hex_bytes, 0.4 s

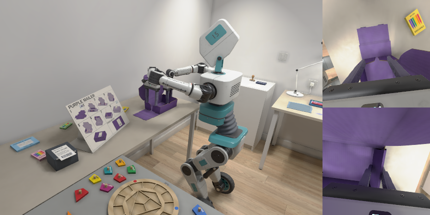R 93 705 1749, 0 100 0, 63 0 78, 32. L -53 646 1563, -1 100 1, -77 -1 63, 84. Base. Camera 734, 2 40 92, 100 -4 0

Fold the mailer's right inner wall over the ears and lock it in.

7FF800807800800800C0E7EB7FD8AA8057F780088C800800800
